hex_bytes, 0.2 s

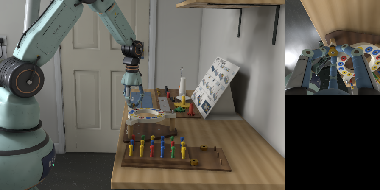R -43 382 1313, -1 100 0, 63 0 -78, 21, tips 0 -17 146, 19 8 146, -13 12 146. Base. Camera 485, 0 25 97, 100 -2 0

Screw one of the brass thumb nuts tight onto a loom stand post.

80780080A8057FEACAF438008387D57B77E37BD8387C77C3800800800
